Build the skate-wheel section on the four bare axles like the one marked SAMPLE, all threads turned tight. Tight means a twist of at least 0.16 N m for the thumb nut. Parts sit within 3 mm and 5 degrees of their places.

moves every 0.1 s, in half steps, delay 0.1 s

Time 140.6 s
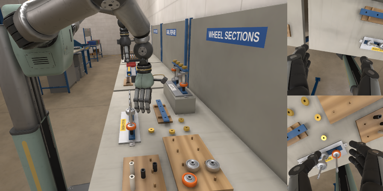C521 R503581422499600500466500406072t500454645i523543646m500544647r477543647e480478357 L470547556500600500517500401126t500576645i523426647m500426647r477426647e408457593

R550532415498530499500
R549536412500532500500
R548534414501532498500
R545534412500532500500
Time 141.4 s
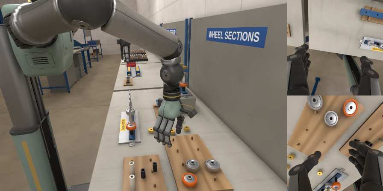C521 R524596384500600500428500431072t500454645i523543646m500544647r477543647e472490344 L470547556500600500517500401126t500576645i523426647m500426647r477426647e408457593

R532532407500520500500
R530530411500516500500
R524524426501512498500
R516518446499508497500e500524500
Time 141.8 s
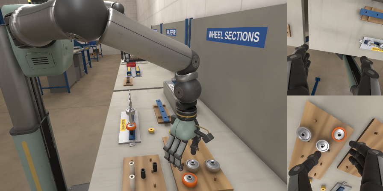C521 R532604364499600501419500441072t500454645i523543646m500544647r477543647e471494343 L470546556500600500517500401126t500576645i523426647m500426647r477426647e408457593

R506508470
hold
hold
hold
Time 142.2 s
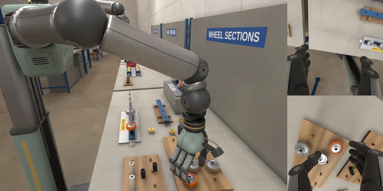C521 R534606358500600500417500443072t500454645i523543646m500544647r477543647e470496342 L470546556500600500517500401126t500576645i523426647m500426647r477426647e408457593

hold
hold
R497498501
R497498503
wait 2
